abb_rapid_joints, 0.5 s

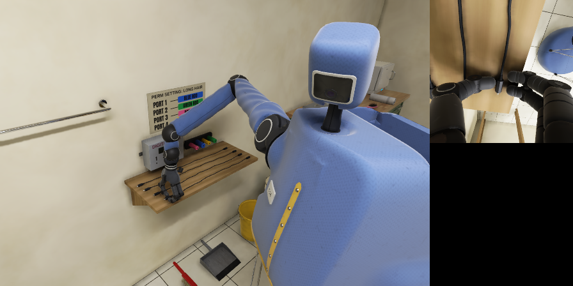R joints 28 95 -55 121 -59 -8 -16, 455 -609 882, 8 6 -99, -65 76 0, 20, tips 0 -22 158, 15 20 158, -15 21 160. Torso joints 791. Base. Camera 418 520 1778, -15 -88 -45, -99 15 3
MoveAbsJ [28.5,95.1,-54.6,121.2,-59.4,-8.3,-15.8], vmax, fine, tool0;
g_MoveTo 20.0;
Set_thumb [0.0,-22.2,158.4];
Set_index [15.2,19.9,158.5];
Set_middle [-15.2,20.6,159.8];
Set_torso [791.2];
Set_base [0.0,0.0,0.0];

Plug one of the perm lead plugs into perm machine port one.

MoveAbsJ [28.4,95.0,-54.8,121.0,-59.2,-8.2,-15.9], vmax, fine, tool0;
g_MoveTo 11.1;
Set_thumb [0.0,-17.1,158.3];
Set_index [15.2,17.0,160.4];
Set_middle [-15.2,15.6,159.8];
